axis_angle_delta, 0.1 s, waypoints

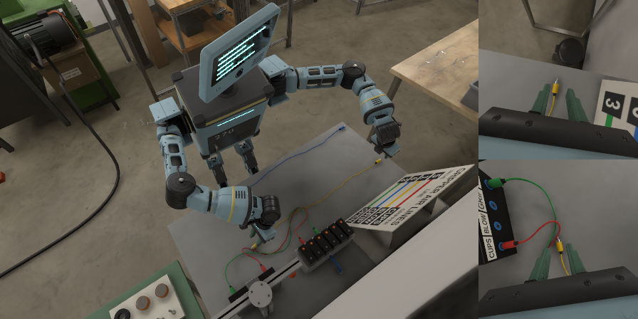R 548 -144 77, 3 -35 -94, -100 -9 0, 32. L 483 562 78, -3 34 -94, 100 7 -1, 32. Base. Camera 881 -269 1119, -55 19 -81, 45 89 -10

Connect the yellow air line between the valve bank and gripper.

right position: -0.1 0.1 -2.2; rotation: -0.02 0.28 0.96 0.3; gripper: 2.1
left position: 0.0 -0.3 -2.1; rotation: 0.63 0.15 -0.76 0.5
base: 0.0 0.0 0.0
